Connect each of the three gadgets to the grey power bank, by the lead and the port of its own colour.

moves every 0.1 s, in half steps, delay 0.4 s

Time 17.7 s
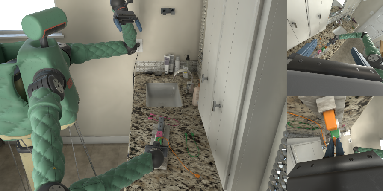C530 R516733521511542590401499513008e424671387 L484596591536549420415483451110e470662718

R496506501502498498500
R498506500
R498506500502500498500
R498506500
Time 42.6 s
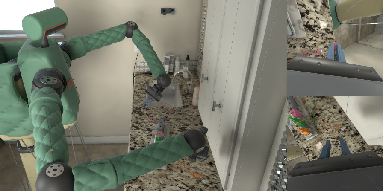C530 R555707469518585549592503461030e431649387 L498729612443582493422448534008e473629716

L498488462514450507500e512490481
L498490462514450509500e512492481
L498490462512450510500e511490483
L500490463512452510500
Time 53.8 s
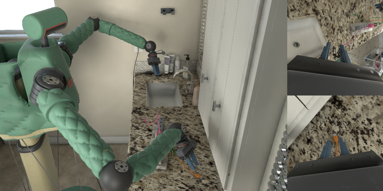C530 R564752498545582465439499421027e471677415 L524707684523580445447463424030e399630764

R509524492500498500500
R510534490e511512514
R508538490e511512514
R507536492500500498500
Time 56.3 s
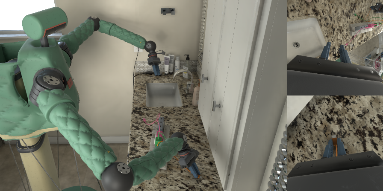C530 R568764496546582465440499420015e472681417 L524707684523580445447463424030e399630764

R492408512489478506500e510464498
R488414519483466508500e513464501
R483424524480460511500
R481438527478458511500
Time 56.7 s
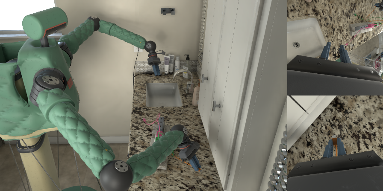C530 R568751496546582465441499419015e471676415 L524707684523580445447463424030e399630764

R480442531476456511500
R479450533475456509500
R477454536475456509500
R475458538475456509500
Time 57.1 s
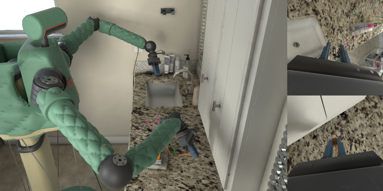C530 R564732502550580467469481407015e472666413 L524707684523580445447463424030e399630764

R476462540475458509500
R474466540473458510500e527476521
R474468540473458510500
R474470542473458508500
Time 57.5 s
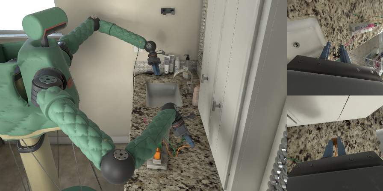C530 R560722510555578470503462408015e474661414 L524707684523580445447463424030e399630764

R472474543471458508500
R472478543471460508500
R472480543473460508500
R472482541473460508500
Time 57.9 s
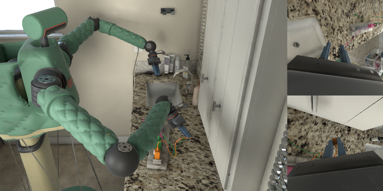C530 R555716518558576472530448420015e477657416 L524707684523580445447463424030e399630764

R470484543471458506500e532476534
R471486545469458507500
R472488543469460507500
R471492545468460505500
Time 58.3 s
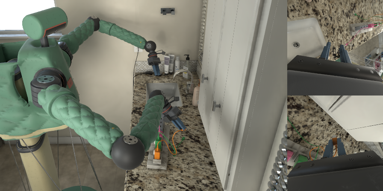C530 R549711529563574475557434451015e484652422 L524707684523580445447463424030e399630764

R472494543468460505500 L497496497
R470496543468462505500
R470498543466462505500
R472500541466462505500e535478550
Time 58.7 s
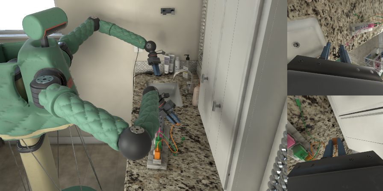C530 R544709538566571477569430483015e488648427 L524707684523580445447463424030e399630764

R472502543466462505500e534472552 Le519492494
R472506541468464503500e534474552
R472510541466464503500
R474510540466464503500
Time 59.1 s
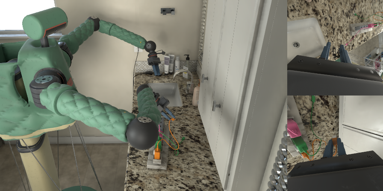C530 R538709548570568480571433522015e495644435 L524707684523580445447463424030e399630764

R475516538464464504500
R475518536464464502500
R475522536464464502500
R477526534464466502500
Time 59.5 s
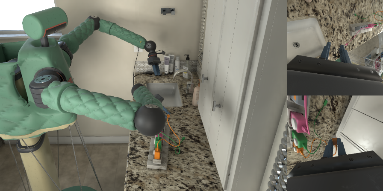C530 R531712559574565483560448561015e503637449 L524707684523580445447463424030e399629764

R480528529466468501500
R483532524467470501500
R486532519469472500500
R487532515473476500500
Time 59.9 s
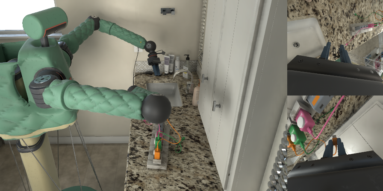C530 R527716567577562486542466584015e508634459 L524707684523580445447463424030e399629764

R490530510478480501500
R491532508484486499500
R493532506492492500500
R495530503
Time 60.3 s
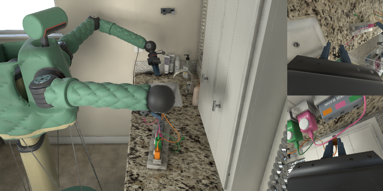C530 R524724573580559489520491598015e513631474 L524707684523580445447463424030e399628764

R498524498
R497514497500500500500
hold
hold
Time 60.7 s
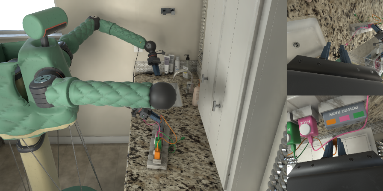C530 R523732575581558490513499599015e515633480 L524707684523580445447463424030e399628764

hold
hold
hold
hold
hold
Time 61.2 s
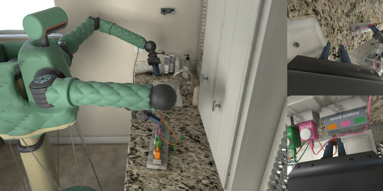C530 R523734574581558490513500599015e516634481 L524707684523580445447463424030e399628764

R498500498498500500500
R498502498
R498504498498498498500
R498504498
R498502498e503500512
R498502498
R498502498
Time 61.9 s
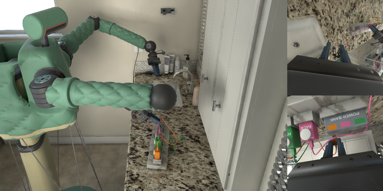C530 R523735574581557489512501599015e516635481 L524707684523580445447463424030e399628764

R498506498
R499506496
R499508496
R499510496
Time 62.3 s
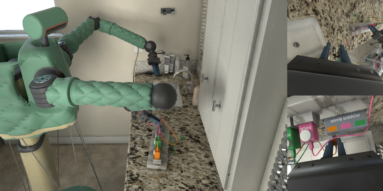C530 R523736575581557490512501599015e516635483 L524707684523580445447463424030e399628764

R500510498
R502512498
R502516498
R502518498
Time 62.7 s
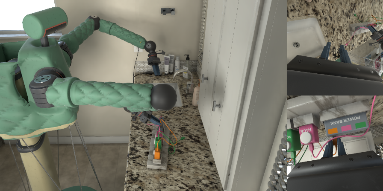C530 R523737575582557490512501599015e516636483 L524707684523580445447463424030e399628764

R502516498
hold
hold
R502506498499498504511
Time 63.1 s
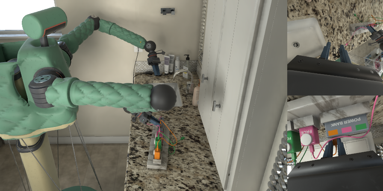C530 R523739575582556489512501599015e516637484 L524707684523580445447463424030e400628764

R502500498
R502500498501500504500
R497498497
R485488497
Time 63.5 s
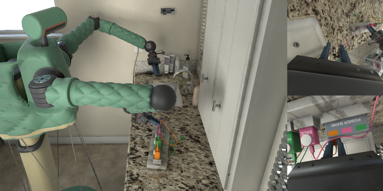C530 R523739575582556490512501599015e516637484 L524707684523580445447463424030e400628764

R471480500
R456472503
R450464505
R462452502506504501500
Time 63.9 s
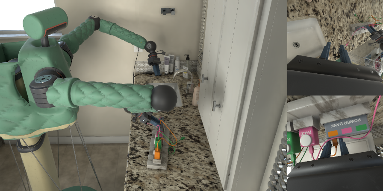C530 R522738575581557490512501599026e516637483 L524707684523580445447463424030e399628764

R480440500517508502500
R496444499530516506500
R507454496541522508500
R517464494543524509500
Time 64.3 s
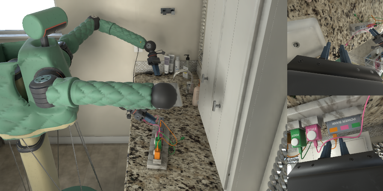C530 R514732576581558490512501599026e517635485 L524707684523580445447463424030e399628764

R523470495543524509500
R526478498543526509500
R528484498541526512500
R530488496539526512500
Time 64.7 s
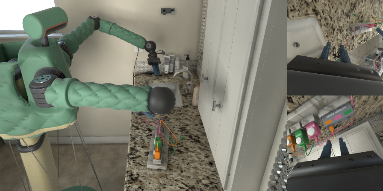C530 R514721576576565495528475593026e513635470 L524707683523580445447463424030e399628764

R532492495539528512500e480530453
R534494495540530514500e480528457
R534498495538530514500
R536502494538530516500
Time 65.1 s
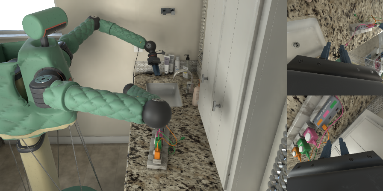C530 R521717576570571501548452573026e507641457 L524707684523580445447463424030e399628764

R538504494538532516500
R533510493534532517500
R535512492532532518500
R536514494532532518500e487532486
